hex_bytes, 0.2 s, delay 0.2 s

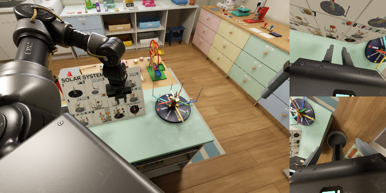R 327 211 167, 0 100 0, 81 0 -59, 110. L -121 516 433, -1 100 8, 97 -1 25, 27. Base. Head 36 48. Camera 682, 0 74 67, 100 0 0

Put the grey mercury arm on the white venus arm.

8008008008008008000008055598A1800800800C17800800800800800
